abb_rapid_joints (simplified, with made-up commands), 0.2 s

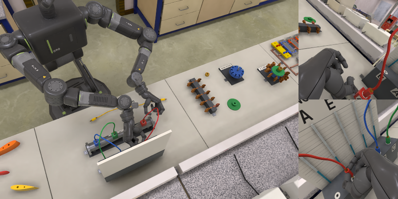R joints 93 -7 -103 48 -156 70 -14, 765 37 129, 80 33 -51, 38 -92 0, 2, tips 17 34 106, 18 58 108, 6 45 62, -10 43 56, -22 42 51. L joints 64 45 -72 102 -1 -59 151, 662 188 88, 71 -52 -47, -60 -80 0, 13, tips 18 -27 106, 17 -67 107, 6 -43 74, -10 -40 66, -21 -39 59. Torso joints 186. Base. Camera 1006 -205 1120, -36 36 -86, 62 78 7
T_ROB_R: MoveAbsJ [92.9,-6.9,-102.8,47.9,-155.6,70.3,-13.7], v10, fine, tool0;
T_ROB_R: g_MoveTo 2.3;
T_ROB_R: Set_thumb [17.2,34.3,106.0];
T_ROB_R: Set_index [18.3,57.9,107.9];
T_ROB_R: Set_middle [6.3,45.3,62.4];
T_ROB_R: Set_ring [-10.0,42.9,55.7];
T_ROB_R: Set_little [-22.0,42.1,50.7];
T_ROB_L: MoveAbsJ [64.2,45.0,-71.8,102.0,-0.7,-59.2,151.0], v10, fine, tool0;
T_ROB_L: g_MoveTo 13.1;
T_ROB_L: Set_thumb [17.6,-27.0,106.5];
T_ROB_L: Set_index [17.5,-66.7,107.4];
T_ROB_L: Set_middle [6.4,-43.5,74.2];
T_ROB_L: Set_ring [-9.7,-39.9,65.9];
T_ROB_L: Set_little [-21.1,-39.5,59.1];
Set_torso [185.8];
Set_base [0.0,0.0,0.0];

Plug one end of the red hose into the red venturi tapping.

T_ROB_R: MoveAbsJ [92.5,-7.5,-102.9,46.9,-155.7,69.9,-13.7], v20, fine, tool0;
T_ROB_R: g_MoveTo 0.0;
T_ROB_R: Set_thumb [18.6,42.2,101.8];
T_ROB_R: Set_index [19.9,49.9,104.1];
T_ROB_R: Set_middle [6.4,44.5,62.9];
T_ROB_R: Set_ring [-10.1,43.2,55.6];
T_ROB_R: Set_little [-21.6,42.1,50.6];
T_ROB_L: Set_thumb [17.6,-27.7,107.1];
T_ROB_L: Set_index [17.5,-66.6,107.4];
T_ROB_L: Set_middle [6.4,-43.7,74.8];
T_ROB_L: Set_ring [-9.8,-39.7,65.2];
T_ROB_L: Set_little [-21.3,-39.5,58.5];
Set_base [0.0,0.1,0.0];
